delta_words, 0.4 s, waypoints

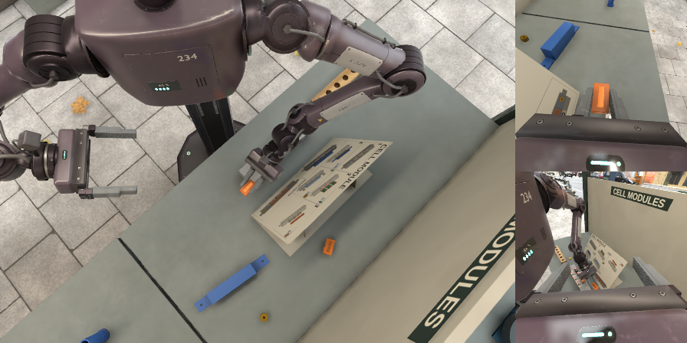R -245 607 178, 94 32 10, 15 -16 -98, 110. L -31 1039 218, -53 61 -58, -74 0 67, 28. Base. Camera 1976, 0 97 25, 100 0 0

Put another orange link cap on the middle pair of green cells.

R right 0 tipaway 0 L right 74 up 12 away 101 cw 3 close 27 B500500500
